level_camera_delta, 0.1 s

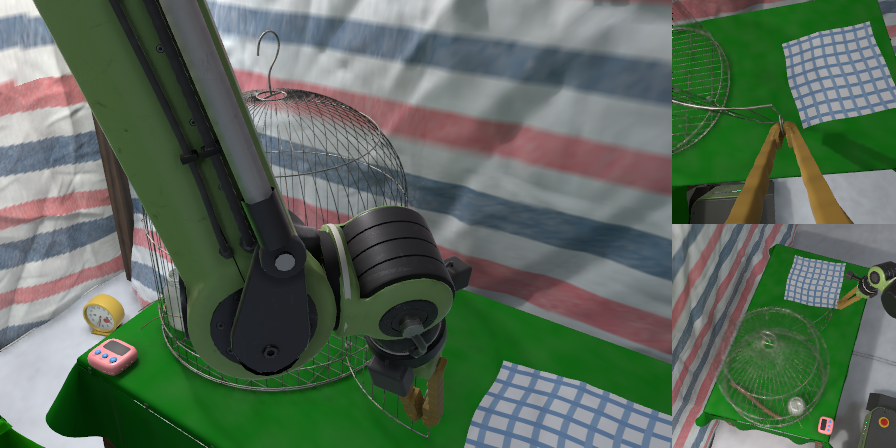R 91 485 463, 20 92 35, 87 0 -50, 0. Camera 597, 0 49 87, 100 0 0

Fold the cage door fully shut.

R524500515500481500501
